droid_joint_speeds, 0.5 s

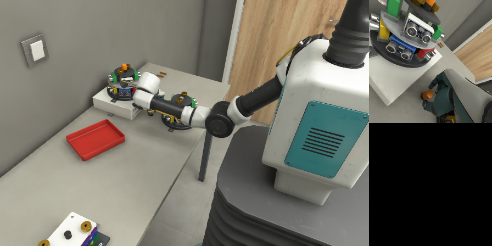R joints 33 1 61 -35 -83 76, 562 -339 29, 0 0 -100, 26 -97 0, 17, tips 15 25 125, 15 71 125, 6 43 74, -10 40 66, -22 39 59. Torso joints 378. Base. Camera 107 518 737, 25 -74 -63, -92 -38 7

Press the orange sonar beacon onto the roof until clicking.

[0.00, 0.00, 0.00, 0.00, 0.00, 0.00, 0.95, 0.000, 0.014, 0.000, 0.001, -0.012, 0.000, 0.000, 0.000, 0.000, 0.000, 0.000, 0.000, 0.000, 0.000, 0.000, 0.000, 0.000, 0.000, 0.000]
